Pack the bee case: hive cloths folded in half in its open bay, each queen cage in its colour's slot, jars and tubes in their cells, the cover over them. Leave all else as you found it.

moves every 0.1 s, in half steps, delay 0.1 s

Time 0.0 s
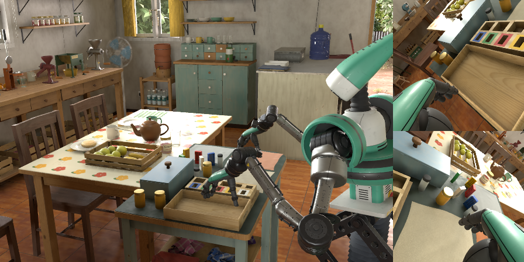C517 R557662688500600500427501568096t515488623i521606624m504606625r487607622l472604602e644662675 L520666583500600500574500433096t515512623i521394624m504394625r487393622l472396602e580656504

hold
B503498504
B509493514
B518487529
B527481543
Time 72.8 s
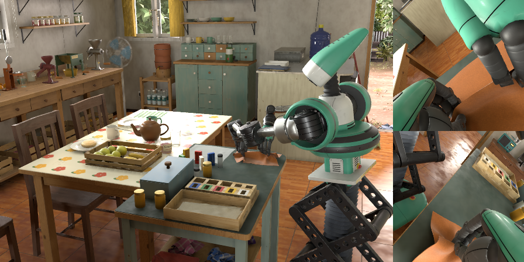C517 R592688760500600500465500406000t514554619i519560626m504560623r487556621l472558609e678626773 L558696773500600501464501407000t518454618i521440623m505448624r488443622l472412609e558633669

Lt501484493i499511497m500511496r500504500l500501500
Lt501483492i499512496m500512495r500503500
Li499514495m501512495r500503500
Lt501482491r500503500l500501500
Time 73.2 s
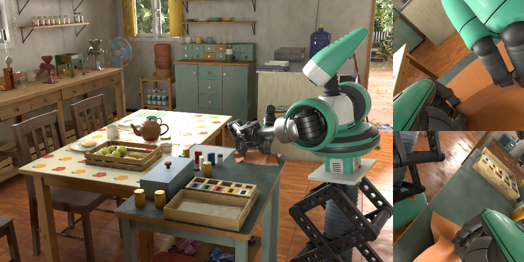C517 R592688760500600500465500406000t514554619i519560626m504560623r487556621l472558609e678626773 L558696773500600501464501407000t518453619i520440624m502453624r488447622l472413610e558633669

Li500515495m503509496r500503500
Lt501481491m503509496
Lt501481490i500516494
Lt501480490m503510496r500502500
R501498502 L497496499t501480489i500517493r500502500
R501496502 L495488498i500517494
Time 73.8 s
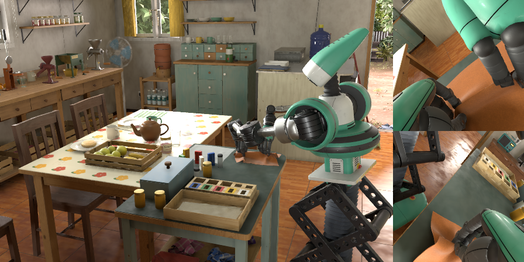C517 R592688760500600500465500406000t514554619i519560626m504560623r487556621l472558609e678626773 L558696773500600501464500407000t519453620i520440624m502454625r487450622l472414610e558633669

R504492503 L496480500
R503488501 L497472499t500480489r500501500
R503484501 L499466498i499518493
R502478499 L499460498500502500500m502507495e482474495
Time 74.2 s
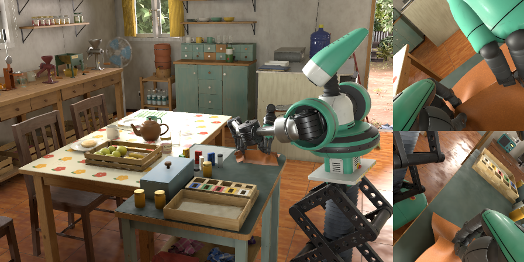C517 R592686760500600500465500406000t514554619i519560626m504560623r487556621l472558609e678626773 L558691773500600501464500407000t520452620i521440625m503456625r487452622l472414610e556631668

R502464499500502500500 L501450497t500480489e480462496
R503450496500504500500 L501440497500504500500e482462495
R506434495500506500500 L503428496
R510428493 L504428494497504499500m500508495
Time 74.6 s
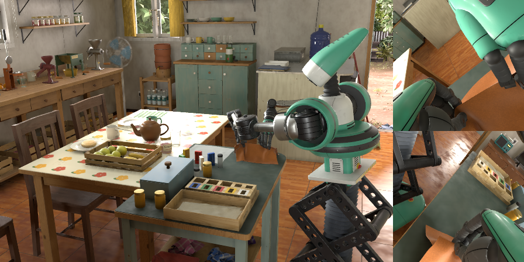C517 R592677760500600500462500407000t514554619i519560626m504560623r487556621l472558609e680623774 L558679772500600501462501407000t520452620i521439625m505455625r487452622l472414610e552624667

R509426491500504500500 L505428493497504499500
R508434489499506498500 L507434492500506500500
R510444484499510498500 L507444488500510500500
R513454476500514500500 L510452484500514500500
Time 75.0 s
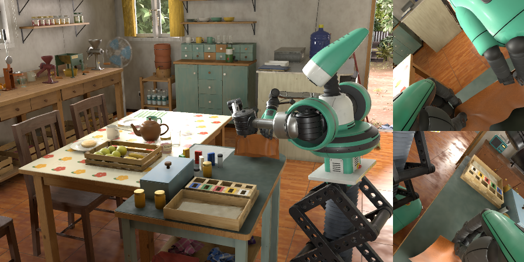C517 R594663758500600500458500409000t514554619i519560626m504560623r487556621l472558609e683619774 L559665770500600500458500409000t520452620i521439625m505455625r487452622l472414610e549619666

R516460464500516500500 L516458479500516500500
R516464455500516500500 L522462472500516500500e481484485
R517468447498516501500 L524468466499516498500e479486479
R517472443498516501500 L525472464499516498500
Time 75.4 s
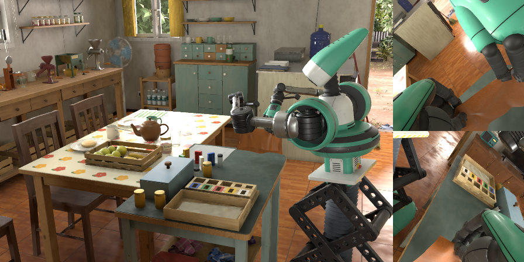C517 R597655749500600500448500414000t514554619i519560626m504560623r487556621l472558609e689616773 L564658765500600500448500414000t520452620i521439625m505455625r487452622l472414610e546615662

R516478441499514498500e524482495 L525476464500514500500
R516482446499512498500 L525482468500512500500
R512490465500508500500 L516490479500508500500
R505496487
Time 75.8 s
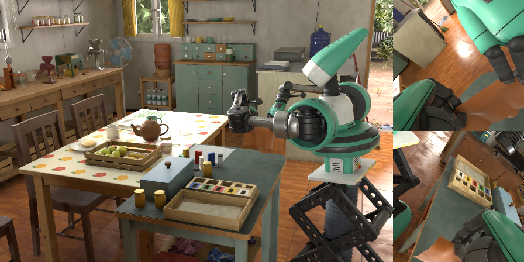C517 R600651739500600501441501419000t515554619i519560626m504560623r487556621l472558609e693613772 L569654759500600501441500419000t520452620i521439625m505455625r487452622l472414610e543615658

L500500500
hold
hold
R502500499
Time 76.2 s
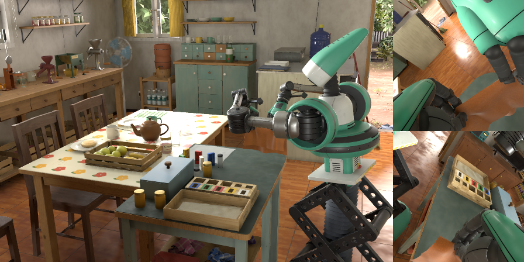C517 R600651739500600500441500419000t515554619i519561626m504560623r487556621l472558609e693613772 L569654759500600500441500419000t520452620i521439625m505455625r487452622l472414610e542615658

hold
hold
hold
hold
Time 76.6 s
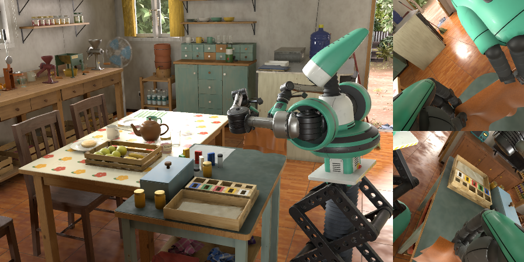C517 R600651739500600500441500419000t515554619i519561626m504560623r487556621l472558609e693613772 L569654759500600500441500419000t520452620i521439625m505455625r487452622l472414610e543615658

hold
hold
hold
hold
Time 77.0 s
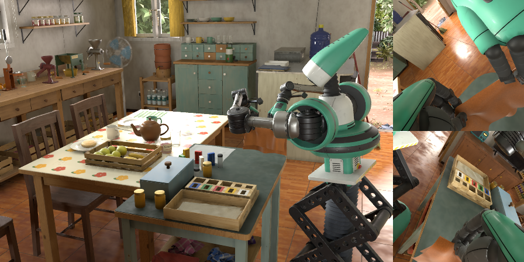C517 R600651739500600500441500419000t515554619i519561626m504560623r487556621l472558609e693613772 L569654759500600500441500419000t520452620i521439625m505455625r487452622l472414610e543615658

hold
hold
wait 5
B500501502
B498508512
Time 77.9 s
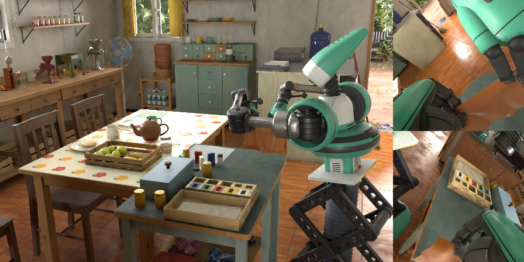C517 R600651739500600500441500419000t515554619i519561626m504560623r487556621l472558609e693613772 L569654759500600500441500419000t520452620i521439625m505455625r487452622l472414610e542615658

B495520529
B492532546
B490541559
B488544564
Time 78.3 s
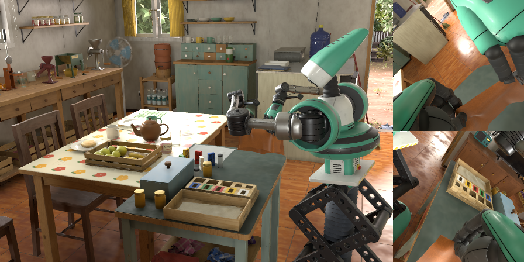C517 R589652727500600500449500414000t514554619i519560626m504560623r487556621l472558609e675613766 L556654744500600500449499414000t520452619i521439625m505455625r487452622l472414610e538615636

R499498494500500500500 B489542561
B491534551
B494523535
R504502509 B497510516
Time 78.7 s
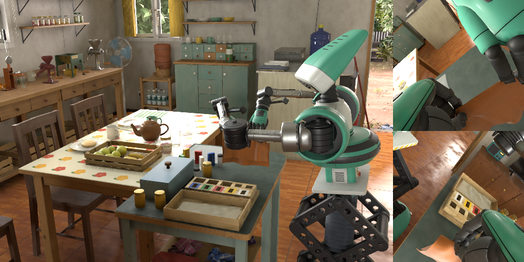C517 R570651699500600500463500407000t514554619i519560626m504560623r487556621l472558609e651613755 L535654710500600501464501407000t520452619i521439625m505455625r487452622l472414610e536615605

hold
hold
hold
hold
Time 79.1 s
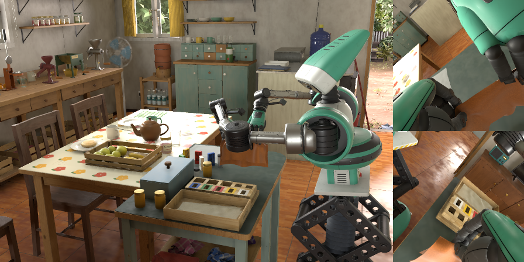C517 R570652698500600500465500407000t514554619i519560626m504560623r487556621l472558609e651613754 L534654709500600500465500406000t520452619i521439625m505455625r487452622l472414610e536615605

hold
hold
hold
hold
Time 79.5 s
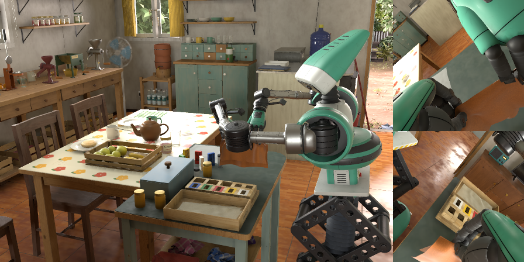C517 R569651697500600500465500407000t514554619i519560626m504560623r487556621l472558609e651613754 L534654708500600500465500406000t520452619i521439625m505455625r487452622l472414610e536615605

hold
hold
hold
hold
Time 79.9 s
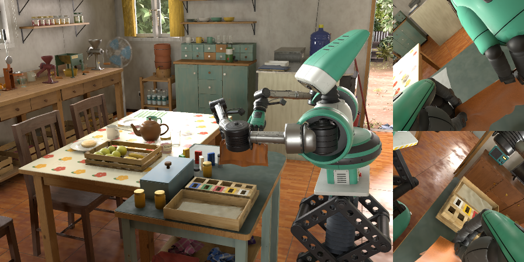C517 R569651698500600500465500407000t514554619i519560626m504560623r487556621l472558609e651613754 L534654709500600500465500406000t520452619i521439625m505455625r487452622l472414610e536615605

R489498481 L489498481
R477498462 L476496460
R468498449 L466496443
R467498445 L464496440
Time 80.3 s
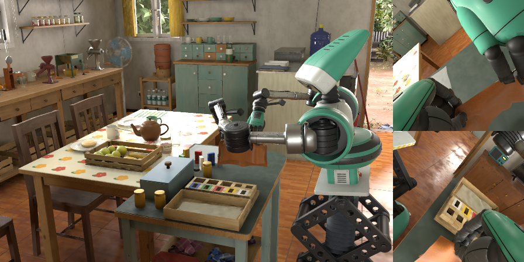C517 R566651693500600500465500406000t514554619i519560626m504560623r487556621l472558609e644615754 L531654704500600500465500406000t520452619i521439625m505455625r487452622l472414610e534616598

R468498442 L464496440
R467498441 L466496439e490498447
R465500437 L464496435
R463498433 L461496432
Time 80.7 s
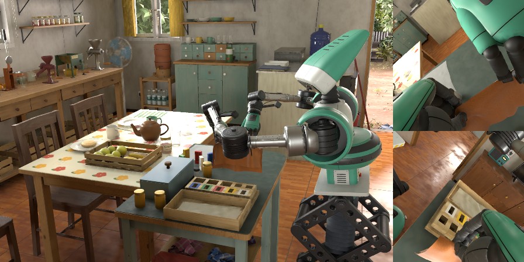C517 R559651681500600500465500406000t514554619i519560626m504560623r487556621l472558609e630617752 L524653691500600500465500406000t520452619i521439625m505455625r487452622l472414610e532616587

R462498432e430500479 L460500431
R464500431e430496474 L461500428
R462500427 L460498426
R461500423 L458498423
